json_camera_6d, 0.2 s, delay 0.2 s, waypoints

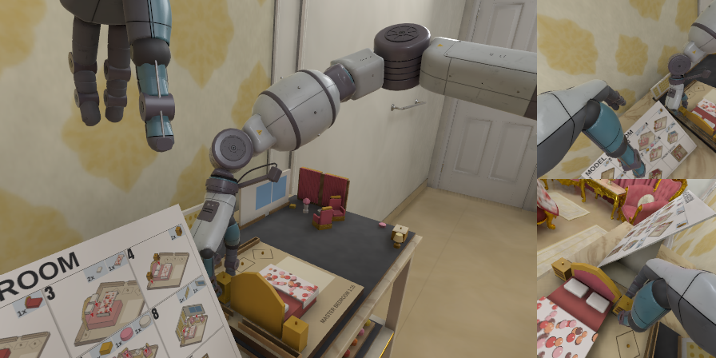R -89 197 650, 12 92 38, -51 39 -77, 12, tips 22 36 153, 23 80 155, 9 56 79. L -136 -59 325, -5 94 34, 65 29 -70, 119, tips 22 14 152, 30 -130 154, 6 -130 154. Base. Camera 1287, 5 -94 -34
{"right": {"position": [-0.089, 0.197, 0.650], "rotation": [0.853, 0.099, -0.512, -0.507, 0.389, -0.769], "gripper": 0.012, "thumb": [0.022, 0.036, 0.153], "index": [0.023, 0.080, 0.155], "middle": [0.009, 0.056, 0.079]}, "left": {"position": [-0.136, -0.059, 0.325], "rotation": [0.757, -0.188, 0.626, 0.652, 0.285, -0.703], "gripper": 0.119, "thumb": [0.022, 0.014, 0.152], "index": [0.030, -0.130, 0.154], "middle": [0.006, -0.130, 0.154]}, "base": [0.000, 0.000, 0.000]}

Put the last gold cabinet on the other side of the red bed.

{"right": {"position": [-0.089, 0.205, 0.656], "rotation": [0.857, 0.092, -0.507, -0.502, 0.366, -0.783], "gripper": 0.000, "thumb": [0.025, 0.051, 0.149], "index": [0.025, 0.065, 0.150], "middle": [0.009, 0.056, 0.079]}, "left": {"position": [-0.136, -0.060, 0.325], "rotation": [0.757, -0.186, 0.626, 0.652, 0.282, -0.704], "gripper": 0.119, "thumb": [0.022, 0.014, 0.152], "index": [0.030, -0.130, 0.154], "middle": [0.006, -0.130, 0.154]}, "base": [0.000, 0.000, 0.000]}
